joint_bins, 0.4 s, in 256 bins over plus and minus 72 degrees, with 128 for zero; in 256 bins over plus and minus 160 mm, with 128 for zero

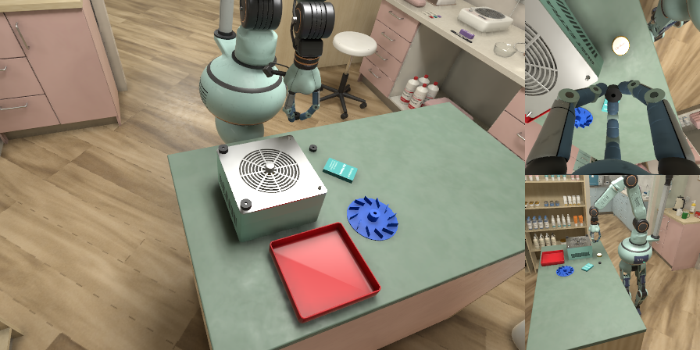R joints 96 16 121 6 43 -128, -43 -401 1039, 0 0 -100, 88 47 -1, 19, tips 0 -17 147, 16 8 147, -14 9 145. Torso joints 318. Base. Camera -414 -1019 1560, 29 61 -74, 93 -35 7

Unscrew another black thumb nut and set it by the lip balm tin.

117 124 147 131 113 225 7 128 128 128 128 128 128 127 128 129 128 128 128 128
